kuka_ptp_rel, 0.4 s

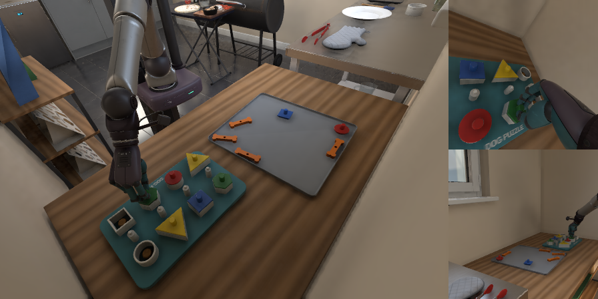R joints 23 35 -15 82 13 27 -6, 587 -338 74, 0 0 -100, 80 -60 0, 8, tips 15 36 124, 24 60 125, 6 58 125, -10 43 56, -22 42 51. Torso joints 537. Base. Camera 1000 -356 564, -56 41 -72, 64 77 -7

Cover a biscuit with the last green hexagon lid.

PTP_REL {A1 0.15, A2 0.45, A3 0.22, A4 0.29, A5 0.15, A6 -0.74, A7 -0.16}
GRIP(5.2)
SET_thumb({thumb_x -1.1, thumb_y -10.7, thumb_z 2.9})
SET_index({index_x 0.4, index_y 5.8, index_z 2.8})
SET_middle({middle_x 0.1, middle_y 3.4, middle_z 2.4})
